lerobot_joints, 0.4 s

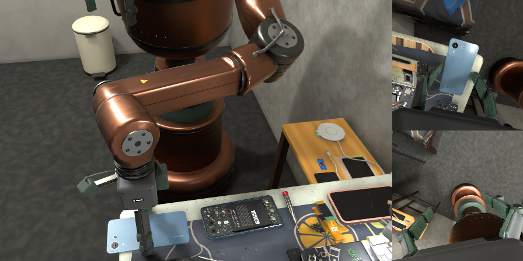R joints 94 28 -62 111 -85 100 -78, 349 53 236, 0 0 -100, 0 -100 0, 138. L joints 49 53 -36 79 65 -94 -21, 669 438 13, 1 0 -100, -71 -70 -1, 89. Torso joints 332. Camera 897 726 603, -60 -43 -68, -59 81 0
{"right_j1.pos": 94.3, "right_j2.pos": 28.3, "right_j3.pos": -62.0, "right_j4.pos": 111.0, "right_j5.pos": -84.5, "right_j6.pos": 99.6, "right_j7.pos": -77.8, "right_grip.pos": 100, "left_j1.pos": 48.9, "left_j2.pos": 53.0, "left_j3.pos": -35.7, "left_j4.pos": 79.1, "left_j5.pos": 64.8, "left_j6.pos": -93.9, "left_j7.pos": -20.6, "left_grip.pos": 65, "t1.pos": 332.1}

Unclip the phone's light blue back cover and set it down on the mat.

{"right_j1.pos": 94.3, "right_j2.pos": 28.3, "right_j3.pos": -62.0, "right_j4.pos": 111.1, "right_j5.pos": -84.5, "right_j6.pos": 99.6, "right_j7.pos": -77.8, "right_grip.pos": 100, "left_j1.pos": 48.8, "left_j2.pos": 54.8, "left_j3.pos": -34.3, "left_j4.pos": 82.7, "left_j5.pos": 66.2, "left_j6.pos": -96.3, "left_j7.pos": -18.9, "left_grip.pos": 65, "t1.pos": 332.0}
